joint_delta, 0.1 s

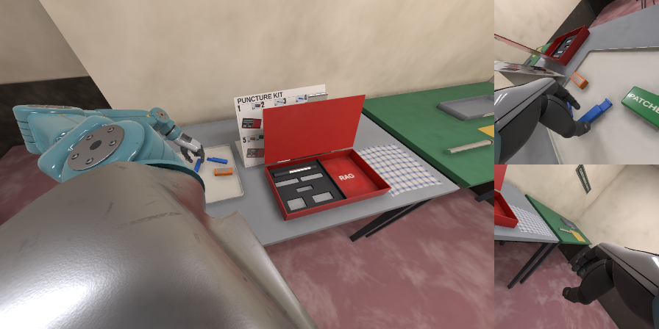R joints 57 62 -64 121 -160 57 -116, 540 -252 174, 34 3 -94, 94 9 34, 37, tips 15 21 124, 21 73 125, 4 73 125. L joints 111 122 -130 82 -51 57 84, 183 600 44, 0 0 -100, -80 60 0, 18, tips 16 -23 125, 15 -70 125, 6 -43 74. Torso joints 328. Base. Head 57 49. Camera 103 65 581, 36 55 -75, 84 -54 0

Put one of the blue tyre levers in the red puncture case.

R500500500501501500500501t500500500i500500500m500500500 L536503463485492493493501t500500500i500500500m500500499 B500500500 E499500
